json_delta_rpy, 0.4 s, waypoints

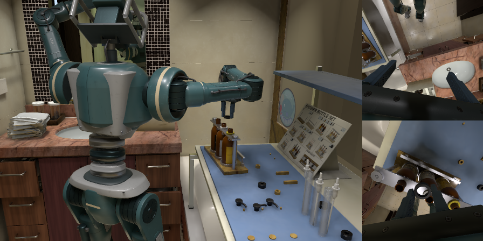R 546 -263 1081, -1 0 -100, -26 -97 0, 35. L 347 231 1414, 0 0 -100, 0 100 0, 110. Base. Camera -816 -667 1462, 87 41 -28, 43 -90 0

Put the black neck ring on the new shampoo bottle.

{"right": {"position": {"x": 20.8, "y": 49.4, "z": -3.8}, "rotation": {"roll": 0.1, "pitch": -0.3, "yaw": 0.0}, "grip": 0.28}, "left": {"position": {"x": -0.1, "y": -0.2, "z": 0.2}}}
